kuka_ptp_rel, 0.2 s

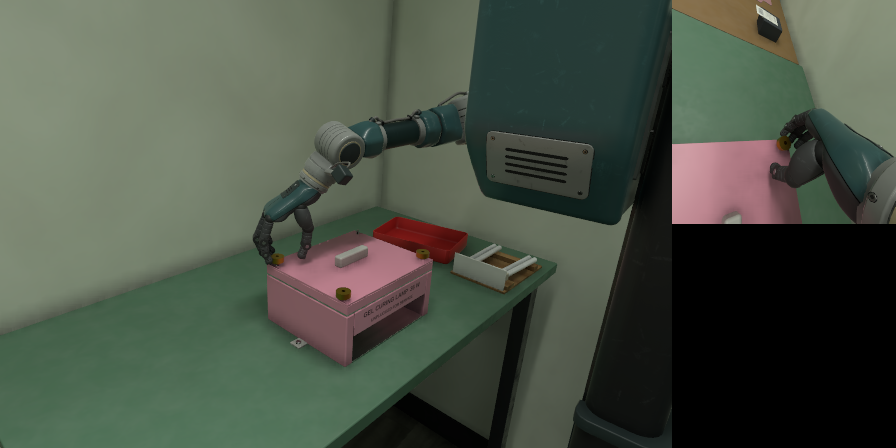R joints 63 37 -86 110 52 -53 25, 474 31 946, -2 -2 -100, 59 80 -3, 45, tips 15 20 124, 20 82 126, 2 78 126, -12 73 121, -27 75 109. Torso joints 806. Camera -115 592 1322, 60 -71 -36, -76 -65 3

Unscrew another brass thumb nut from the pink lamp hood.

PTP_REL {A1 -0.43, A2 -2.88, A3 0.11, A4 -0.37, A5 -1.83, A6 -1.61, A7 2.28}
GRIP(36.8)
SET_index({index_x 0.7, index_y -1.4, index_z -0.4})
